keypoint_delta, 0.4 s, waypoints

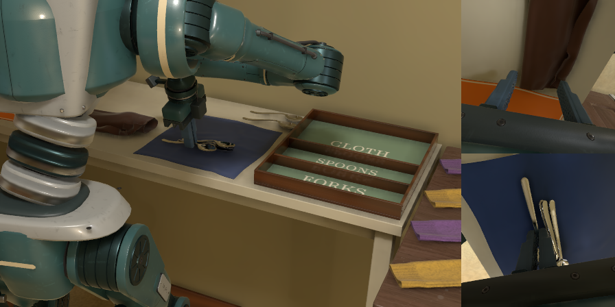R -82 695 1386, 11 97 20, 42 -23 88, 5. L -367 651 1558, 0 100 -1, -38 -1 -92, 60. Base. Camera 719, 0 46 89, 100 -1 0

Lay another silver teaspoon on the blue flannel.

R499501499496501492505497509 L500500500 B500500500
